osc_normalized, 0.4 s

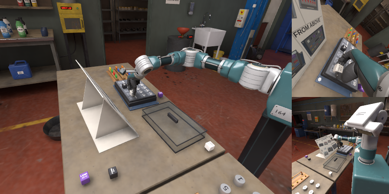R 350 -668 85, 1 0 -100, -31 -95 -1, 23, tips 14 25 124, 23 63 126, 6 64 125, -10 43 56, -22 41 51. Base. Camera 873 -64 545, -62 -58 -53, -71 71 5

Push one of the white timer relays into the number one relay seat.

[0.005, -0.016, -0.031, -0.001, -0.018, -0.062, 0.83, 0.000, 0.000, 0.000, 0.000, 0.000, 0.000, 0.000, 0.000, 0.000, 0.000, 0.000, 0.000, 0.000, 0.000, 0.000, 0.000, 0.000, 0.000]
